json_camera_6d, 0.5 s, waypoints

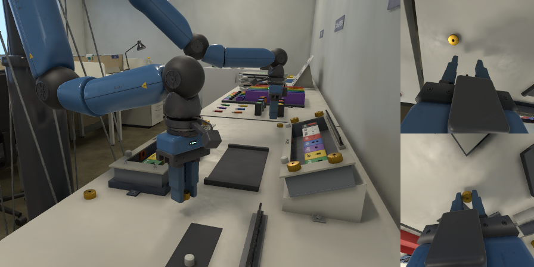R -32 115 602, -1 96 27, 71 -19 68, 24. L 295 -76 1241, -1 96 27, -18 26 -95, 44. Base. Camera 1118, 2 -96 -27
{"right": {"position": [-0.032, 0.115, 0.602], "rotation": [-0.707, -0.202, 0.678, 0.707, -0.185, 0.682], "gripper": 0.024}, "left": {"position": [0.295, -0.076, 1.241], "rotation": [0.984, 0.061, -0.168, -0.178, 0.261, -0.949], "gripper": 0.044}, "base": [0.000, 0.000, 0.000]}

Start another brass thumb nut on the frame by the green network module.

{"right": {"position": [-0.083, 0.050, 0.657], "rotation": [-0.832, -0.152, 0.533, 0.554, -0.221, 0.803], "gripper": 0.019}, "left": {"position": [0.295, -0.076, 1.241], "rotation": [0.984, 0.061, -0.168, -0.178, 0.261, -0.949], "gripper": 0.044}, "base": [0.000, 0.000, 0.000]}
